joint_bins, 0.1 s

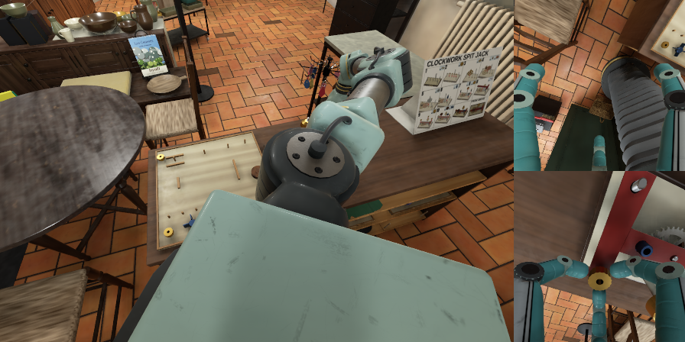R joints 96 112 -130 43 -86 77 56, -25 -823 84, 0 0 -100, 88 48 0, 31, tips 0 -24 132, 20 11 132, -21 12 132. L joints 112 20 -94 91 -107 114 -56, 487 56 375, 0 0 -100, 0 -100 0, 142, tips 0 82 147, 71 -41 147, -71 -41 147. Torso joints 393. Base. Head -71 53. Camera 47 -74 659, 19 -57 -80, -95 -33 0

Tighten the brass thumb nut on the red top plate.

128 128 127 127 129 128 83 55 128 128 128 128 128 128 128 128 128 128 128 128 128 128 128 128 255 128 128 128 128 128 128 128 128 128 128 128 128 128 128 128
